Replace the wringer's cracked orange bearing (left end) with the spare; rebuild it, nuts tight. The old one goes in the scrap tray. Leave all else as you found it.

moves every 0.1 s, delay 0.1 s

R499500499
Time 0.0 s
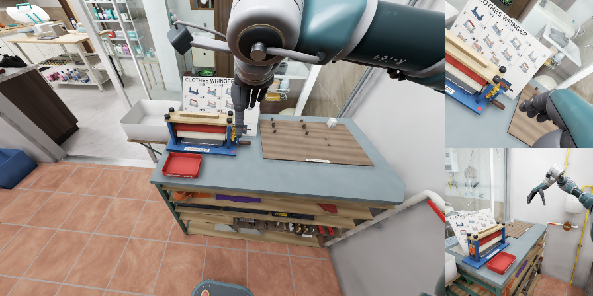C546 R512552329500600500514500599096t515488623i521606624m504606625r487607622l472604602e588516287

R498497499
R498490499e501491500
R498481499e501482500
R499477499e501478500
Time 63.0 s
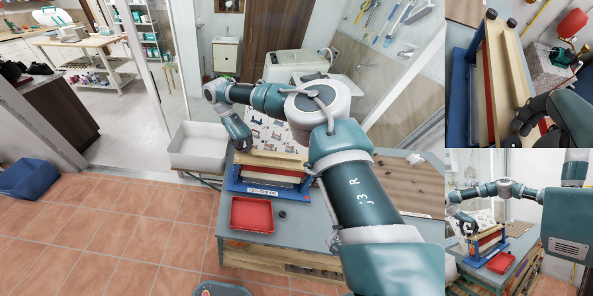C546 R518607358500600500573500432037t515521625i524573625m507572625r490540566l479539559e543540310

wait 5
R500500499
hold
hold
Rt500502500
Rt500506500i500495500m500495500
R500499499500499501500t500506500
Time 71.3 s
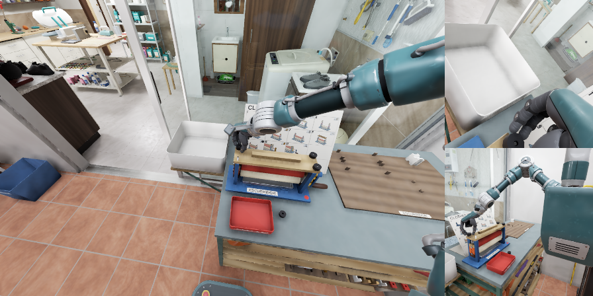C546 R518607358499600499476500597029t515525624i524568625m506568625r490540566l479539560e574509290

R498499500500537500500e506527514
R498500499499547500500e494528519
R498500499499553499500
R498500499499555499500e465516523
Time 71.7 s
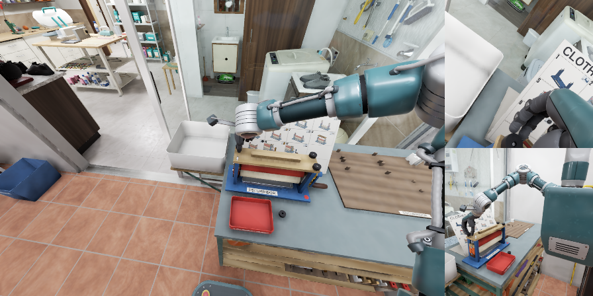C546 R518607359499600500537500593029t515525624i524568625m506568625r490540566l479539560e571518297

R497500499499556499500e467524523
R499501498499556500500
R499501498498556500500
R498500498498556500500
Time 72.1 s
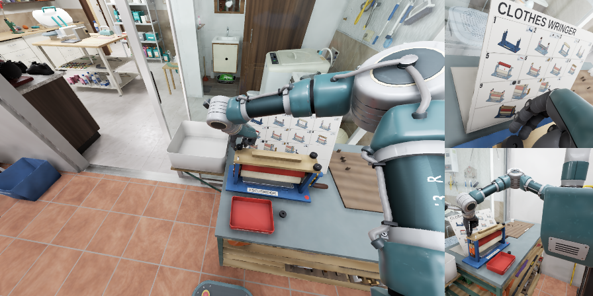C546 R519607359499600501592501539029t515525624i524568625m506568625r490540566l479539560e559527305

R498501498498556499500e465523513
R498501499499555499500
R498500499499539499500
R499500498499518500500
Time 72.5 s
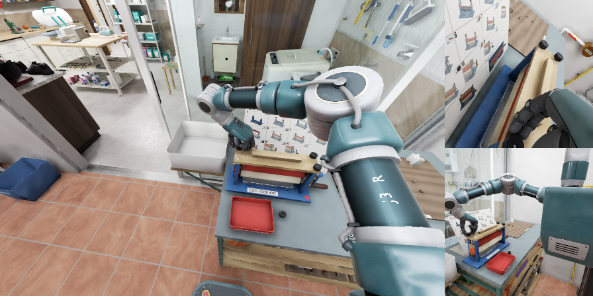C546 R518607358500600500595500468029t515525624i524568625m506568625r490540566l479539560e548536309

hold
hold
R499499499501499500500t500501500m500499500
R499500500t500505500i500496500m500495500
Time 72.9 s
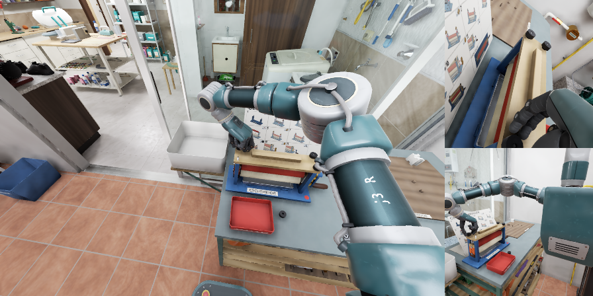C546 R518607358500600500594500465028t515525624i524568625m506568625r490540566l479539560e547536309

R500500499501498500500
R500500499501496500500t500504500i500496500m500495500
R500499499501492500500t500499500i500495500m500495500
R499500498500488499500m500495500e501494498
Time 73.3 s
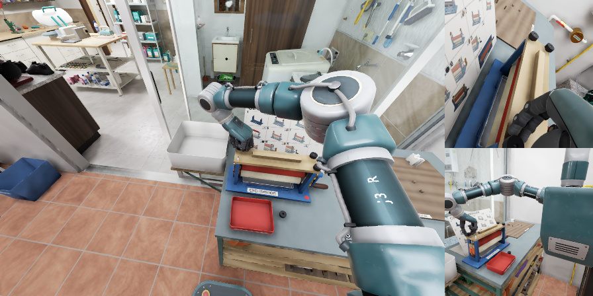C546 R519607358499600501596501471021t515527625i524564625m506563626r490540566l479539560e549535309

R499500498500479499500i500495500m500500499
R498500499500470500500t500504499i500499499m500499499
R499499500501458500500t501509498i499498499m500497499r500500499l500500498e520482492
R499499499501449500500t501512498i499497499m500495499r500500497l501500497
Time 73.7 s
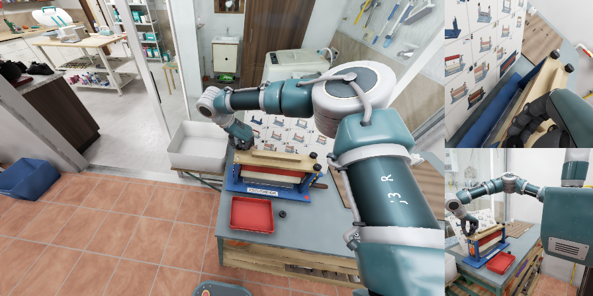C546 R519607358500600501599500512020t515527624i524562625m506561625r490540566l479539560e554530307

R499498498501445500500t500511498i499496499e540493489
R500498498501445500500t499511497i499495498m500494497r500500497l501501497
R500499499501445500500t498511497i499493498m499493497r500500497
R499498499501444499500t498512497l501500498e545498481
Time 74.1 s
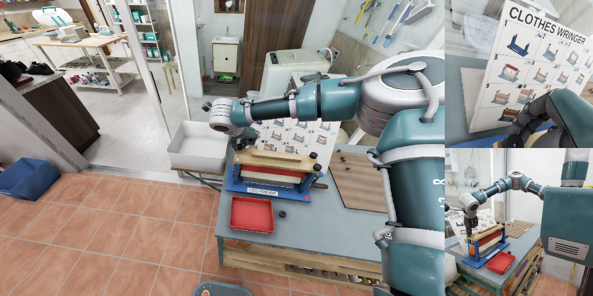C546 R518607358500600501561500579019t517528624i523562625m507561625r490540562l479540556e571527301

R499498498501444500500r500500497l500500498
R499498498501445500500l500500498e542504478
R500498498501450500500i499492498r500501497l500500498
R500498499501455500500t497511497l500501498
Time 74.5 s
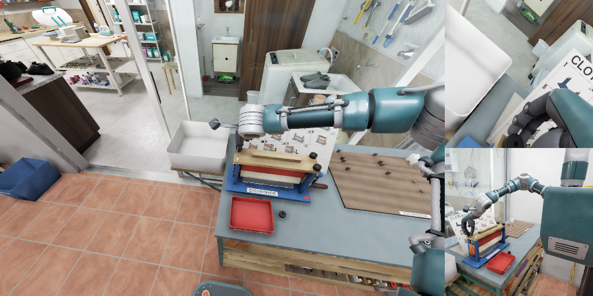C546 R518607358501600501489499599018t517530624i524563626m506562626r490540559l479540554e587528293

R500498499500460500500e519505488
R500498499500464501500t497510497i499491497m500492496r499501498
R500498499501466501500
R500497500501467501500m500491496r500501499l500501499
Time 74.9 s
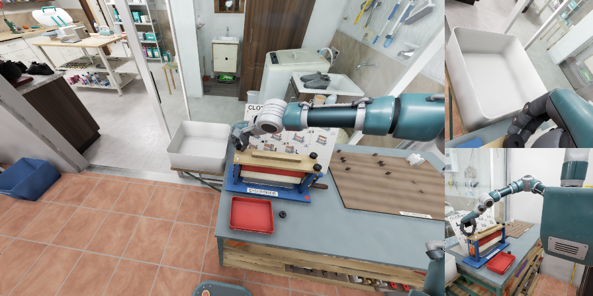C546 R518607358501600501439499579018t515530624i524563626m506563626r490541557l479541552e593531289

R500497500500467500500
R501497500500467500500r500502499l500501499
R501497499500466500500
R501497499499460500500
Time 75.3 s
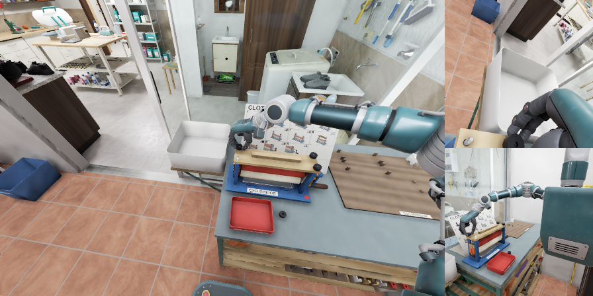C546 R518607358501600502409500542018t515530624i524563626m506563626r490543556l478542551e596544291

R501498500499453500500
R500498499499448500500e466523526
R500498499500445500500
R500498499500444500500
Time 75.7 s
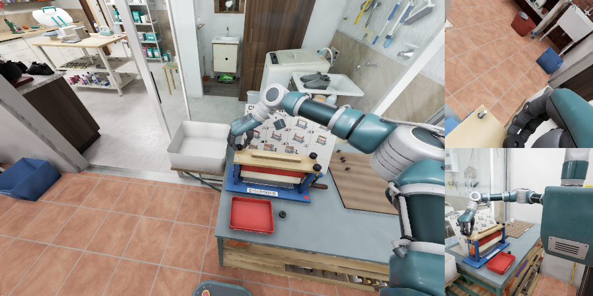C546 R518608358500600502404501472018t514530624i524563626m506563626r490543556l478542551e584555300

R500499499499444500500e441503528
R500499499499444499500
R500499498500444498500
R500499498500447498500e442496513
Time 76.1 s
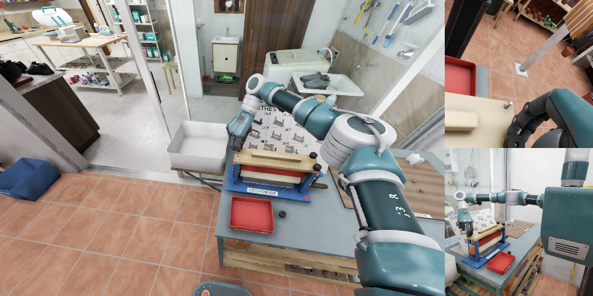C546 R518607358499600502453501412018t514529624i524562625m506563626r490543556l478542551e561554309

R500499498499451498500t501510497
R500499498500453498500
R500499498500450499500e465473501
R501499497501451499500
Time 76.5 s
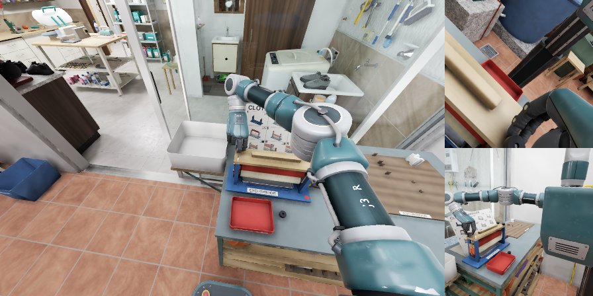C546 R518607358499600501522502402018t514528624i524561625m506562625r490543556l478542551e546547311

R500499496501469499500t502512497i499495498
R500500497500488499500e499502500
Rt500512497i499497499m500496498
Rt500513497i499496499m500495498
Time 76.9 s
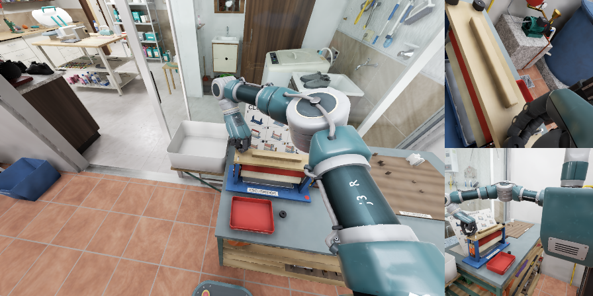C546 R518607358500600501548501412018t515527624i524560625m506560625r490543556l478542551e545544310

Rt500514497
R500499498500502500500t500510498i499497499m500496499
R500499499499507500500t500503500i500499500m500499500e492502501
R500499500499514500500t500499500i500501500m500501500
R500499500500524500500t501499500i500502500
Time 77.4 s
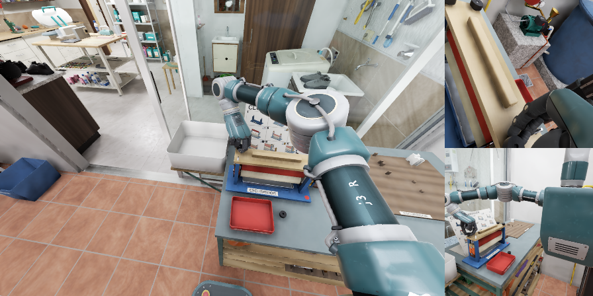C546 R519607358500600501542501409020t514527625i523561625m506561626r490543556l478542551e543545311

R500500499500533500500t501498500i500502500m500501499
R500500499500544501500t500497500i500503500m500501499
R499500499500551501500i500503500m500502499
R499499499499554501500
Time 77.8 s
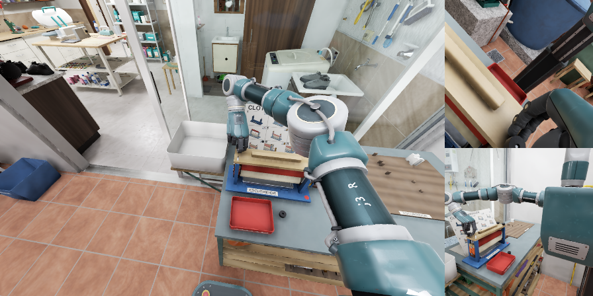C546 R519607358500600501492501400025t515525625i524564625m506565625r490543556l478542551e552549310

R499498498499555501500
R500498498500555501500e557498485
R500498498500555501500
R499498499500555501500m499498500e553490476
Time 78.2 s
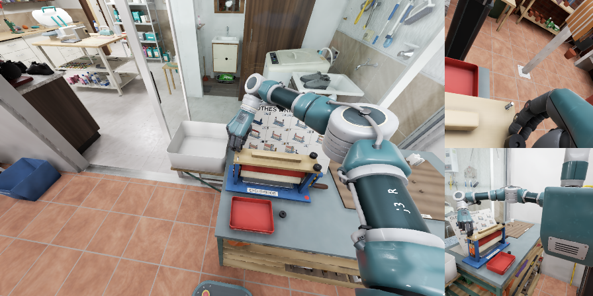C546 R519607358501600501424501435028t515524625i523566625m506567625r490543556l478542551e573548305

R498498499500555501500
R498498499500555501500e541479472
R499499499501554501500m500497499
R499499499501549501500
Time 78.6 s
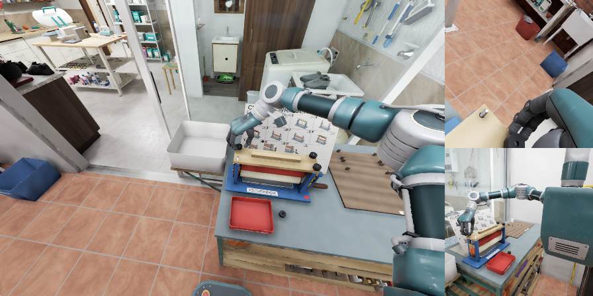C546 R518607358501600500400501507028t515523625i524566625m505566625r490543556l478542551e590539294

R498499499501545501500e501456486
R498499499501537500500i500498499
R498499498501526500500
R498500498500519500500
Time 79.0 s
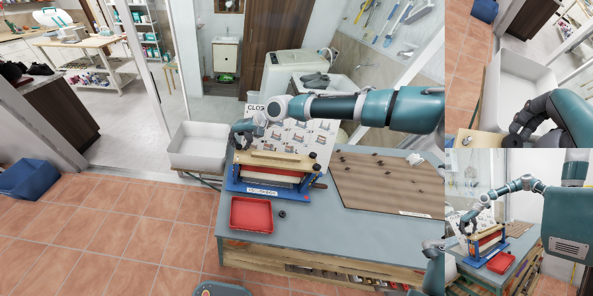C546 R518607358500600501421500562027t515523625i524566625m506565625r490543556l478542551e587522290

R499500499500516500500m500501500e471466499
R499500498500516500500
R499500498500516500500e473476499
R499500498500516499500e487490500
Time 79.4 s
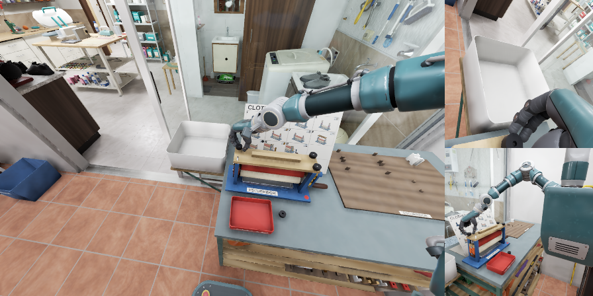C546 R518607358500600501438499579027t515523625i524565624m506565625r490543556l478542551e574508289

R500501498499517500500e494497501
R499500498499520500500e497500502
R498500499500521500500e504507503
R498500499500522500500i500499501e510514505
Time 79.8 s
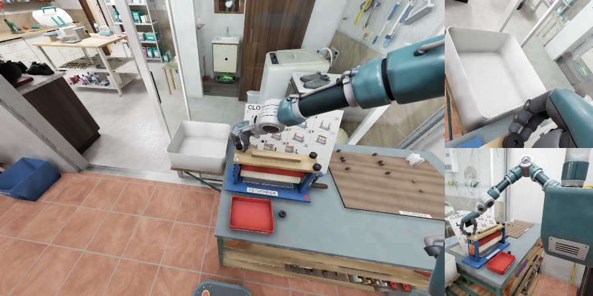C546 R518607358500600500460500592028t515523625i524566624m506566625r490543556l478542551e574508290

R499500499500522500500e510517506
R499499499500530500500e508523511
R499500499500543500500i499499500e502532518
R499500499500552500500i499499499
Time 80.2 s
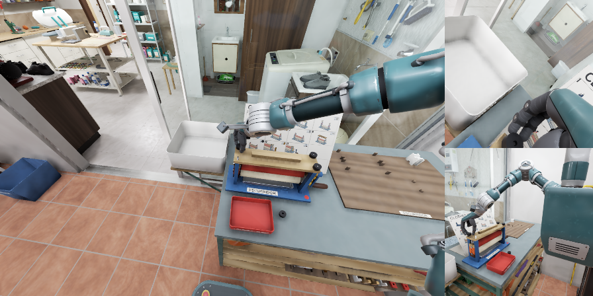C546 R518607358500600501498499600028t515523625i524566626m506566625r490543556l478542551e577517294

R499501499499554500500
R497499500499554500500e464518523
R497500499499555500500e471532524
R499501498499555499500i500501500m500501500r500499501l500500501
